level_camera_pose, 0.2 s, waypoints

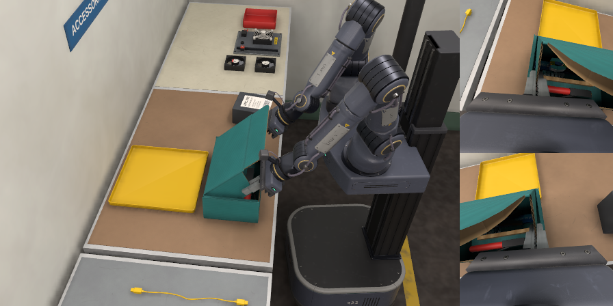R 80 1065 1270, -72 69 9, 18 6 98, 2. L 48 1065 1014, -72 69 9, 6 -6 100, 3. Base. Camera 1199, 0 67 74, 100 0 0
R520766567428569509518506598002 L512766503428569509506494600003 B500500500

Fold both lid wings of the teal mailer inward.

R520767567428569510519506598023 L512766503429570509506494600004
